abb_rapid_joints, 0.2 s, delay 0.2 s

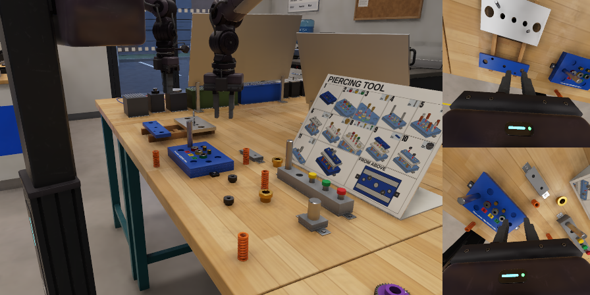R joints 90 26 -112 111 -70 -7 -48, 378 -71 159, 0 0 -100, 68 -73 0, 32. L joints 103 66 -122 123 -70 -6 -35, 368 270 187, 0 -1 -100, 0 -100 1, 21. Torso joints 908. Base. Camera -219 -888 403, 55 77 -33, 81 -58 -1
T_ROB_R: MoveAbsJ [90.5,25.7,-111.5,111.4,-69.7,-7.5,-48.4], vmax, fine, tool0;
T_ROB_R: g_MoveTo 32.2;
T_ROB_L: MoveAbsJ [103.0,65.6,-121.7,123.3,-69.9,-6.1,-34.6], vmax, fine, tool0;
T_ROB_L: g_MoveTo 21.3;
Set_torso [907.6];
Set_base [0.0,0.0,0.0];

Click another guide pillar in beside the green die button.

T_ROB_R: MoveAbsJ [95.2,43.9,-116.8,109.6,-67.0,-4.2,-68.8], vmax, fine, tool0;
T_ROB_L: MoveAbsJ [102.8,65.7,-121.8,123.2,-69.7,-6.2,-34.8], vmax, fine, tool0;
Set_torso [908.9];
Set_base [-0.1,0.0,0.0];
